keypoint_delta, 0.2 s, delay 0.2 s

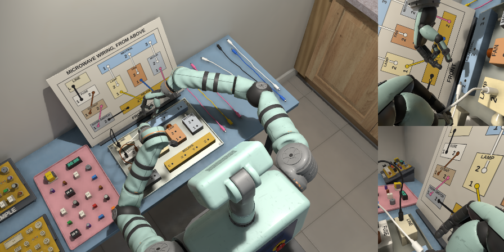R -231 1182 694, -26 76 -60, -94 -6 33, 11, tips 13 23 104, 13 56 106, 6 37 62. L -241 1164 576, -31 95 -7, 29 2 -96, 0, tips 12 -36 105, 14 -43 106, 5 -37 57. Base. Camera 1289, -6 88 47, 100 6 0

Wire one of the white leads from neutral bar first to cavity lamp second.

R500500500505500499496500502t500500500i500501500m500500500 L505466506494499511499498513t502489496i502512495m500500497 B500500500
